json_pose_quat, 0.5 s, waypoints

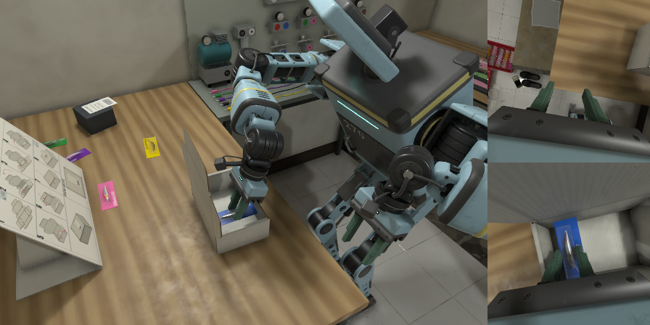R 585 50 899, 37 -2 -93, -6 -100 0, 27. L 421 314 962, 34 0 -94, -1 -100 0, 54. Base. Camera 826 596 1550, -34 -69 -63, -90 44 -1
{"right": {"position": [0.585, 0.050, 0.899], "rotation": [0.003, 0.982, -0.028, 0.188], "gripper": 0.027}, "left": {"position": [0.421, 0.314, 0.962], "rotation": [0.000, -0.985, 0.005, -0.171], "gripper": 0.054}, "base": [0.000, 0.000, 0.000]}

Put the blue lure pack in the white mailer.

{"right": {"position": [0.585, 0.050, 0.843], "rotation": [0.002, 0.981, -0.028, 0.190], "gripper": 0.023}}
